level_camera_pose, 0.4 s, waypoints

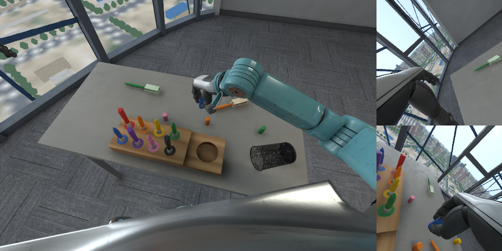R 45 464 368, -3 100 4, -57 -5 82, 13, tips 15 32 124, 21 59 125, 4 62 125. L -493 308 349, 0 99 14, 1 14 -99, 96, tips 15 12 123, 21 -106 124, 4 -106 125. Base. Head -10 60. Camera 616, 0 86 51, 100 0 0
R511616342497600504443495582013t500500500i500500500m500500500 L377577337500599514501514401096t500500500i500500500m500500500 B500500500 E500500

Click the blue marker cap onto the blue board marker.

R488610334497600504435495576000t500504499i500497499m500498499
